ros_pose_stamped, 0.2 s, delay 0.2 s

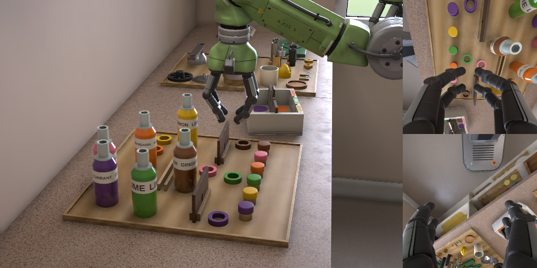R 356 -156 219, 0 0 -100, 0 100 0, 126, tips 18 -74 147, 18 74 147, -18 74 147, -18 -74 147. L 358 396 156, 2 0 -100, 77 64 2, 16, tips 19 16 146, 18 -16 147, -18 -16 146, -18 16 147. Base. Camera -438 1155 591, 70 -60 -40, -65 -76 0
right_pose: {position: {x: 0.3559, y: -0.1562, z: 0.2194}, orientation: {x: 0.000, y: -1.000, z: 0.000, w: 0.001}}
right_gripper: {position: 0.1261}
right_thumb: {thumb_x: 0.0184, thumb_y: -0.0738, thumb_z: 0.1467}
right_index: {index_x: 0.0184, index_y: 0.0736, index_z: 0.1467}
right_middle: {middle_x: -0.0184, middle_y: 0.0736, middle_z: 0.1467}
right_ring: {ring_x: -0.0184, ring_y: -0.0736, ring_z: 0.1467}
left_pose: {position: {x: 0.3577, y: 0.3956, z: 0.1556}, orientation: {x: 0.422, y: 0.906, z: 0.004, w: 0.009}}
left_gripper: {position: 0.0158}
left_thumb: {thumb_x: 0.0188, thumb_y: 0.0160, thumb_z: 0.1465}
left_index: {index_x: 0.0184, index_y: -0.0158, index_z: 0.1466}
left_middle: {middle_x: -0.0184, middle_y: -0.0155, middle_z: 0.1463}
left_ring: {ring_x: -0.0184, ring_y: 0.0157, ring_z: 0.1466}
base: {forward: 0.0000, left: 0.0000, turn_left: 0.000}

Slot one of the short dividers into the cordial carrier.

right_pose: {position: {x: 0.3559, y: -0.1559, z: 0.2194}, orientation: {x: 0.000, y: -1.000, z: 0.000, w: 0.000}}
left_pose: {position: {x: 0.3161, y: 0.4939, z: 0.1418}, orientation: {x: 0.441, y: 0.898, z: 0.003, w: 0.002}}
left_thumb: {thumb_x: 0.0188, thumb_y: 0.0156, thumb_z: 0.1458}
left_index: {index_x: 0.0184, index_y: -0.0162, index_z: 0.1467}
left_middle: {middle_x: -0.0184, middle_y: -0.0158, middle_z: 0.1459}
left_ring: {ring_x: -0.0184, ring_y: 0.0156, ring_z: 0.1466}
base: {forward: 0.0000, left: -0.0001, turn_left: 0.000}
